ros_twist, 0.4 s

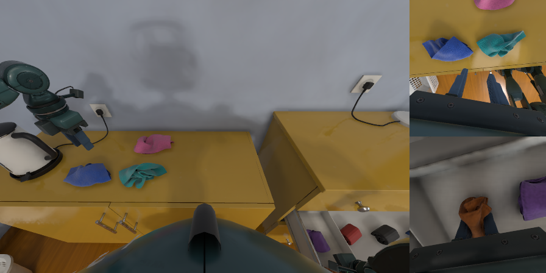R 131 -524 20, 1 -1 -100, 100 -1 1, 20. L 418 392 479, 0 0 -100, -33 -94 0, 40. Base. Head 0 43. Camera 112 0 797, 73 0 -68, 0 -100 0

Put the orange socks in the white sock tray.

right_twist: {linear: {x: 0.000, y: 0.000, z: 0.000}, angular: {x: 0.00, y: 0.00, z: 0.00}}
right_gripper: {position: 0.060}
left_twist: {linear: {x: 0.000, y: 0.000, z: 0.000}, angular: {x: 0.00, y: 0.00, z: 0.00}}
left_gripper: {position: 0.040}
cmd_vel: {linear: {x: 0.000, y: 0.000}, angular: {z: 0.000}}
head: {pan: 0.00, tilt: 0.00}
